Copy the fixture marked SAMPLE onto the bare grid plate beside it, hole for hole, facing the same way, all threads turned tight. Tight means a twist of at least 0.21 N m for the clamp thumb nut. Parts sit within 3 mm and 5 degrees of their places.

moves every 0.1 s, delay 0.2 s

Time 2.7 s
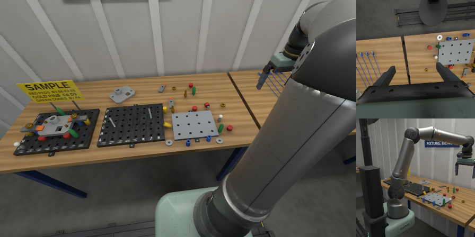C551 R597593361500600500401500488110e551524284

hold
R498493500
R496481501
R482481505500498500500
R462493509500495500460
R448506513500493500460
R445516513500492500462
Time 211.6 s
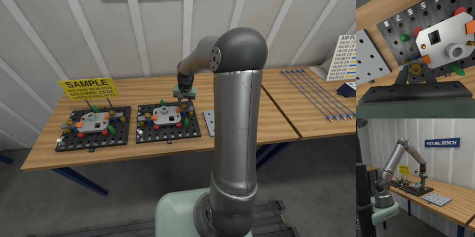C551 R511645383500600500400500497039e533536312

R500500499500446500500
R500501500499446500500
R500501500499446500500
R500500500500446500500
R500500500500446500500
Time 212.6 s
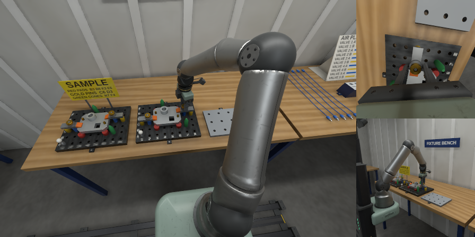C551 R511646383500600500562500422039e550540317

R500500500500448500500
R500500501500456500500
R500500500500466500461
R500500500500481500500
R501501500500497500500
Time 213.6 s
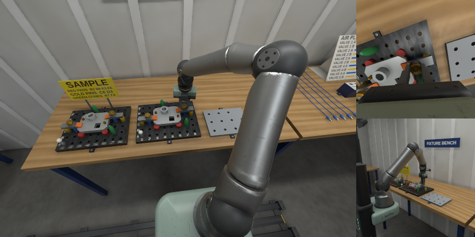C551 R510645384500600500597500474028e555542318

R500501500500554500500e485494496
R500501500500555500500
R500501500500555500500
R500501500500554500500
R500501500500554500500
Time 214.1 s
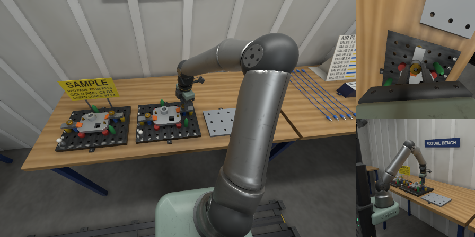C551 R511645383500600500526500403028e545538315

R500501500500554500500
R500501500500554500500
R500501500500555500500
R500501501500554500500
R500501501500554500500
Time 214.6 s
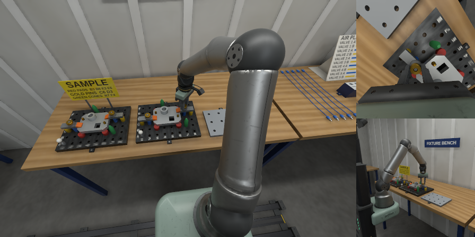C551 R511645383500600500430500429028e536536313

R500501501500554500500
R500501501500554500500
R501501501500555500500
R501501501500555500500
R501501501500554500500e490500499
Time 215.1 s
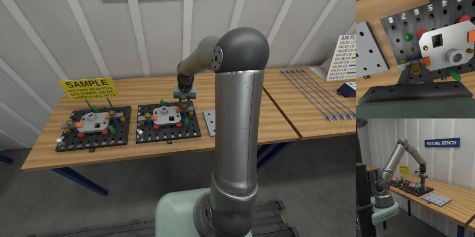C551 R510645383500600500407500536028e528535311

R501501501500554500500
R501501501500554500500
R501501501500554500500
R501501500500554500500
R501501500500554499500
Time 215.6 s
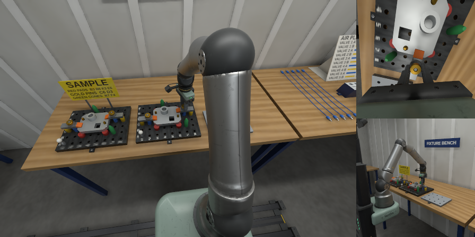C551 R510646383499600500474500597028e522535310

R501501500500555499500
R501501500500555500500
R501501500500553500500
R501501500500545500500
R501501500499534500500
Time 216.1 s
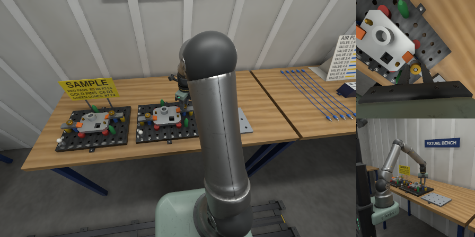C551 R510646383499600501577500563028e514536308

R501501500499519500500
hold
hold
R501501500500499500510
R501501500500497500500
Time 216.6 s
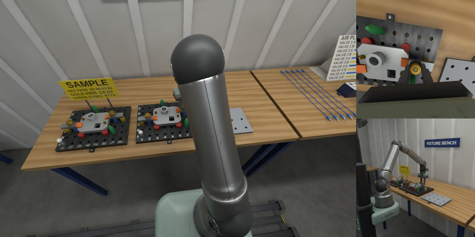C551 R510646384499600500594500535028e511537308

R501501500500485500500
R500500500500471500500
R499499500500458500500
R499500500500450500500
R500500500500447500500e517498503
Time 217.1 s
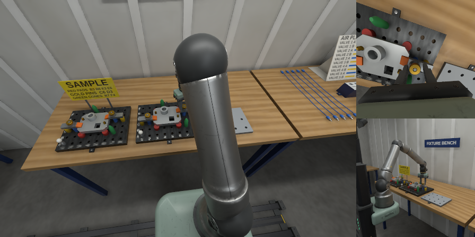C551 R511646383500600500578500562038e514536309

R500500500500446500500
R500500500500445500500
R499500500500445500500
R500500500500446500500
R500500500500446500500
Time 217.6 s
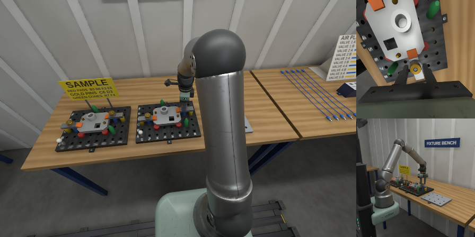C551 R511646383500600500486500599038e522535310

R500500500500446500500
R500500500500446500500
R501500500500446500500
R500500500499446500500
R500500500500446500500
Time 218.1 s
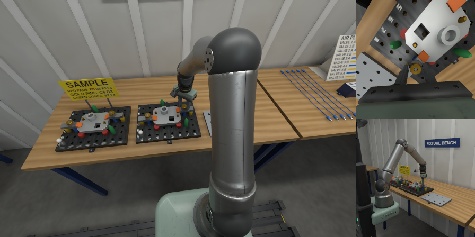C551 R510646383500600500407500538038e529535312

R500500500500446500500
R500500500500446500500e517502504
R500500500500446500500
R501500500500446500500
R500500500500446500500
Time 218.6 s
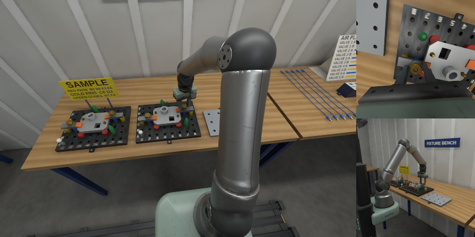C551 R511646383500600500421500439038e538536313

R500500500500446500500
R500500500500446500500
R500501500500446500500
R500501500500445500500
R500500500500446500500
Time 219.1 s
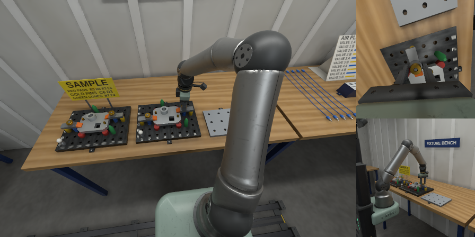C551 R511646383500600500514500401038e546539316

R500500500500446500500
R500500500500446500500e521509506
R500500500500448500500
R500500500500455500500
R499500500500466500462
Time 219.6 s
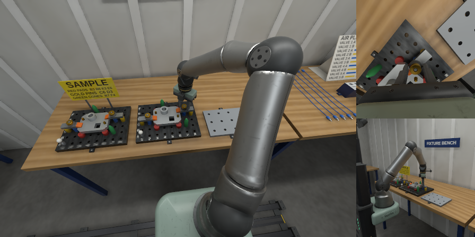C551 R511646383500600500593500463038e556543319

R500500500500482500500
R501500500500497500500
R501500500500514500500
R501500500500528500500
R500500500500542500500
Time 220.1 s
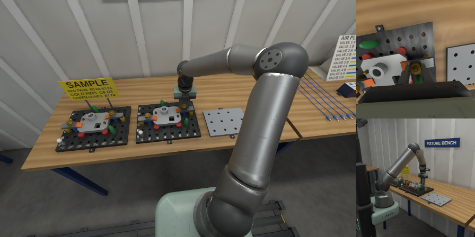C551 R510646383500600500600500500029e558545319

R500501500500551500500
R501501500500554500500
R501501500500555500500
R501501500500555500500
R501501500500554500500
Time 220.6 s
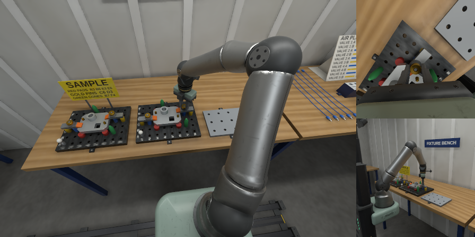C551 R511646383500600500564500423029e549540317

R500501500500554500500
R500501500500555499500
R501501500500554499500
R501501500500554500500
R501501500500554500500
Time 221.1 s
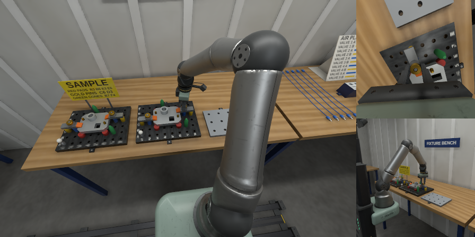C551 R510646383500600500465500406029e540537314

R501501500500554500500e489499497
R500501500500555500500
R501501500500555500500
R501501500500554500500
R501501500499554500500
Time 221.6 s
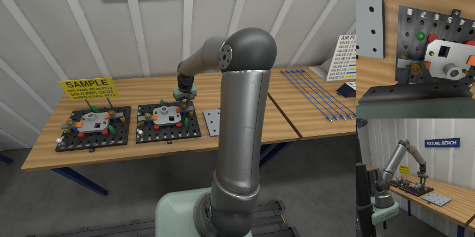C551 R510646383500600500401500485029e532536312

R501501500499554500500
R501501500500554500500
R501501500500554499500
R501501500500554499500
R501501500500554500500
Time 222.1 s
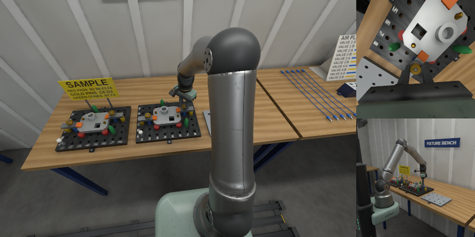C551 R510646383499600500437500578029e524535311

R501501500500554500500
R501501500500554499500
R501501500500555499500
R501501500500555500500
R501501500500553500500e489502499
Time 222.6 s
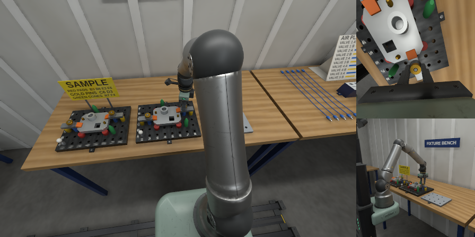C551 R510646383500600500536500593029e516536309

R501501500499545500500
R501501500499534500500
R501500500500519500500
hold
hold
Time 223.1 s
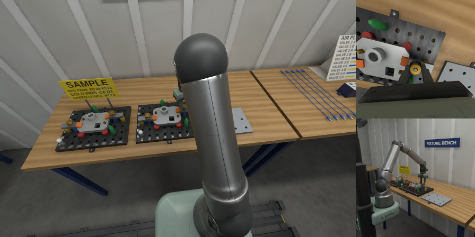C551 R511646383499600501594500535029e511537308

R501500500500499500510
R501500500500497500509
R500500500500485500500
R499500500500472500500
R500500500500460500500
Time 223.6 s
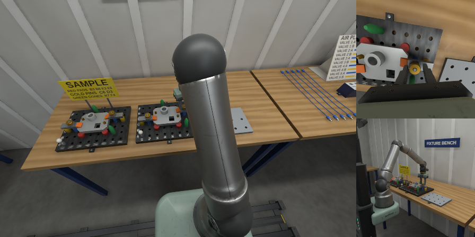C551 R511646383500600501592500539038e512537308

R500500500500451500500
R500500500500447500500
R500500500500447500500
R500500500500447500500
R500500500500447500500
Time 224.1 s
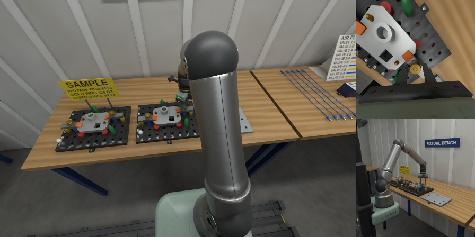C551 R511646383500600500530500595038e519536310

R500500500500447500500
R500500500500447500500
R499500500500447500500
R500500500500447500500
R500500500500448500500
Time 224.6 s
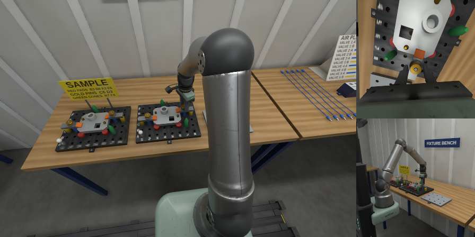C551 R511646383500600500434500575038e526535311

R500500500500447500500
R500500500500447500500e517502504
R500500500500447500500
R500500500500447500500
R500501500500447500500
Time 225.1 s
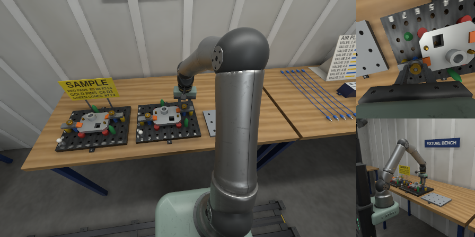C551 R511646383500600500401500483038e534536313

R501501500500448500500
R500500500500447500500
R500500500500447500500
R500500500500449500500
R500500500500456500500
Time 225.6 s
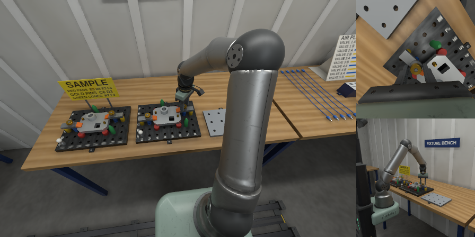C551 R511646383500600500463500407038e542537315

R500500500500466500462
R500500500500482500500
R500500500500498500500
R500500500500514500500
R500500500500528500500
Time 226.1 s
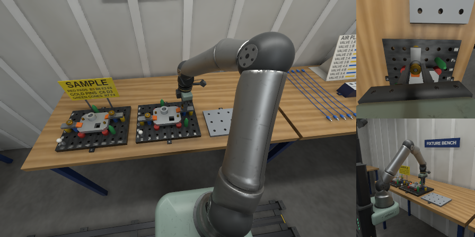C551 R511646383500600500523500403028e546539316

R500500500500541500500
R500500500500550500500
R500500500500553500500
R500500501500553500500
R500500501500553500500
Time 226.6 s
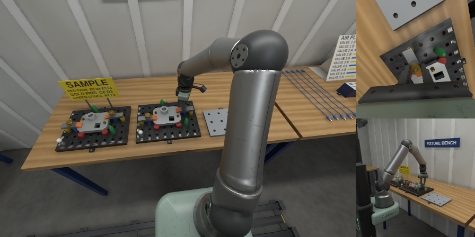C551 R511646383500600500455500411028e539537314

R500500501500553500500e489499498
R500500501500554500500
R500500501500554500500
R500500501500554500500
R501500501500554500500
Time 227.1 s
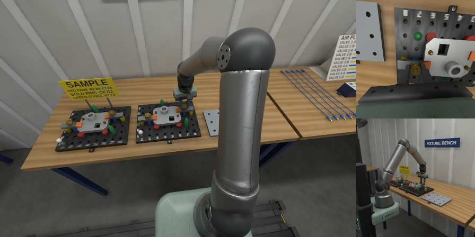C551 R510646383500600500400500493028e532536312

R501500501500554500500
R501500501500554500500
R501500501500555500500
R501500501500556500500
R501500500500556500500
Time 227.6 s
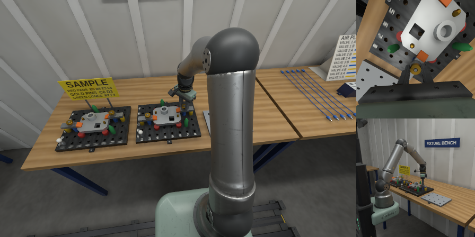C551 R510646383500600500441500581029e524535311

R499500500500553500500
R499500500500545500500
R500500500500536500500
R500500500500520500500
hold
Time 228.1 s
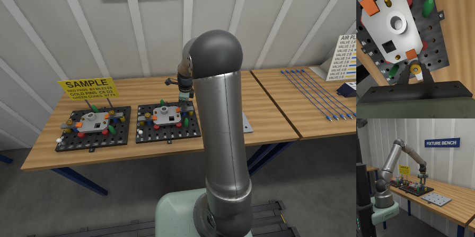C551 R511646383499600500531500595030e517536309

hold
R500500501500520500500
R500500501500536500500
R500500501500527500500
hold
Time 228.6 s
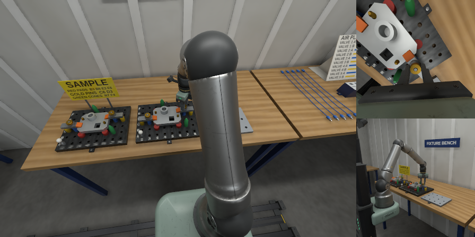C551 R510646383499600500558501582030e515536309

hold
R501501500500501499510
R501501500500501499508
hold
hold
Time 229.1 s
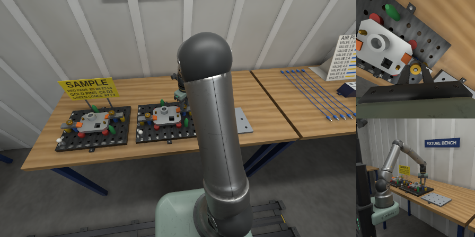C551 R510646383500600500570500571029e514536309

hold
hold
R500498500
R499489500
R500479500500500500540
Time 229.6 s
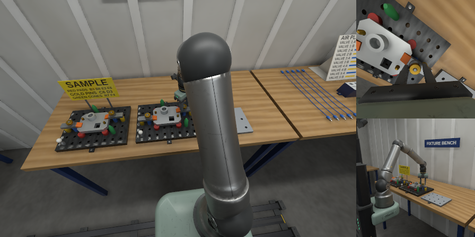C551 R511646383500600500570500571037e514536309

R500469498500500500540
R500461494500500500540
R501457486500500500523
R503457480
R504458476
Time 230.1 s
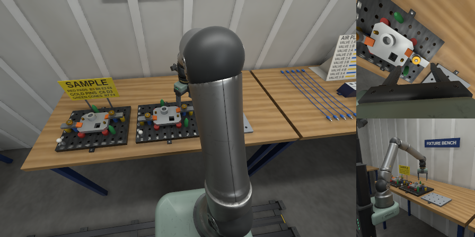C551 R511626379500600500570500571100e517530299

R502461475
R502470480
R502481487
R501491494
R500497498
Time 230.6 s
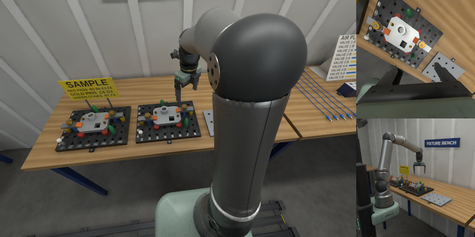C551 R512610369500600500570500571100e524523284

hold
R500500500
hold
hold
hold
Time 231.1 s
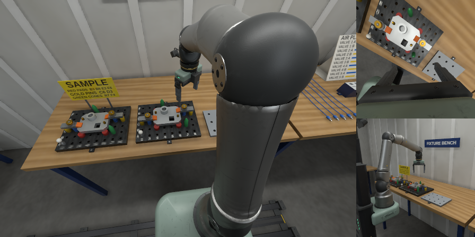C551 R512609369500600500570500571100e524523283

hold
hold
hold
hold
hold
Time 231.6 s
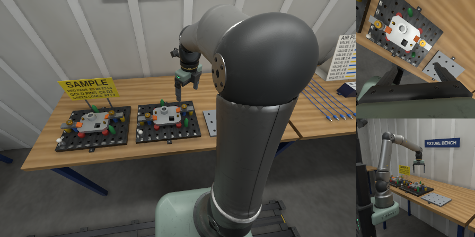C551 R512609369500600500570500571100e524523283

done
